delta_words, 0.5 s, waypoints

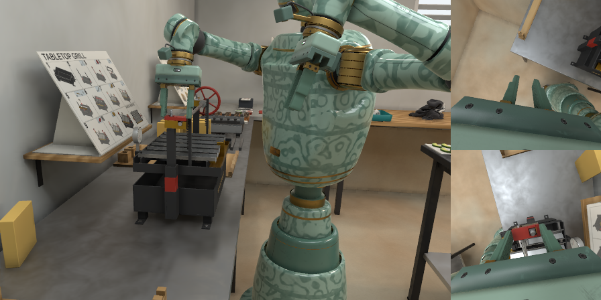R -121 164 932, -4 97 -26, -100 -2 9, 55. L 128 93 673, -34 93 -16, -10 13 99, 28. Base. Camera 484, 1 27 96, 100 -3 0

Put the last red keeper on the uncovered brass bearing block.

R right 0 tipaway 0 open 10 L right 0 B500500500
